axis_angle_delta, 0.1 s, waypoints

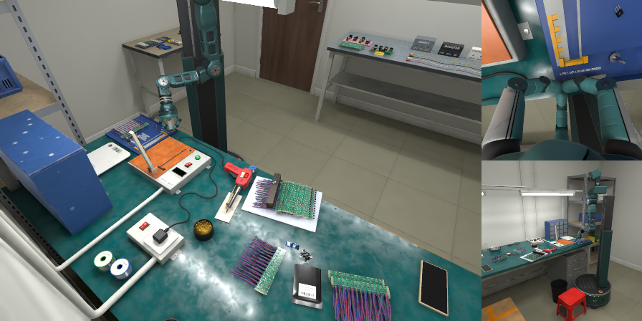R 209 -211 774, 0 0 -100, -100 -6 0, 2, tips 0 -8 136, 9 5 137, -8 5 137. Base. Camera 1396 -67 1560, -74 14 -66, 19 98 0

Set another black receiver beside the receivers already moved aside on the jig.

position: 0.0 -0.2 -0.6; rotation: 0.73 0.36 0.58 0.2; gripper: 0.0; thumb: 0.0 0.2 0.0; index: -0.2 -0.1 -0.2; middle: 0.2 -0.1 -0.2
base: 0.0 0.0 0.0
